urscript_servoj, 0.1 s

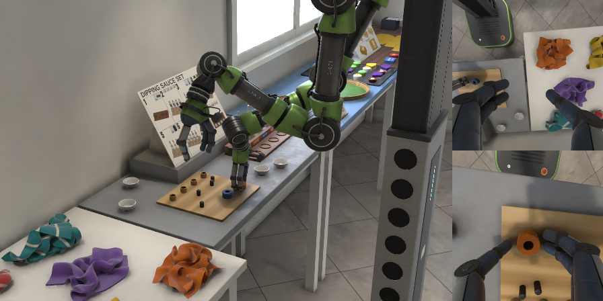R joints -40 20 50 -33 -90 -56, 454 21 28, -1 3 -100, -21 98 3, 49, tips 0 -33 145, 12 33 146, -12 33 146. L joints 20 -4 129 -35 -100 -134, 388 400 312, 0 0 -100, 17 99 0, 59, tips 0 38 145, 12 -38 146, -12 -38 146. Torso joints 807. Base. Camera -435 1652 968, 46 -79 -40, -87 -50 -1
servoj([-0.7000, 0.3476, 0.8642, -0.5736, -1.5662, -0.9689]) # right
rq_move(156) # right
set_thumb([0.000, -0.033, 0.145]) # right
set_index([0.012, 0.033, 0.146]) # right
set_middle([-0.012, 0.033, 0.146]) # right
servoj([0.3506, -0.0730, 2.2492, -0.6045, -1.7442, -2.3318]) # left
rq_move(136) # left
set_thumb([0.000, 0.038, 0.145]) # left
set_index([0.012, -0.038, 0.146]) # left
set_middle([-0.012, -0.038, 0.146]) # left
set_torso([0.807])
set_base([0.000, 0.000, 0.0000])

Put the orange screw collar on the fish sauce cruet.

rq_move(175) # right
set_thumb([0.000, -0.029, 0.145]) # right
set_index([0.012, 0.029, 0.146]) # right
set_middle([-0.012, 0.028, 0.146]) # right
rq_move(135) # left
set_index([0.012, -0.038, 0.147]) # left
set_middle([-0.012, -0.038, 0.147]) # left
set_base([0.000, 0.000, 0.0001])
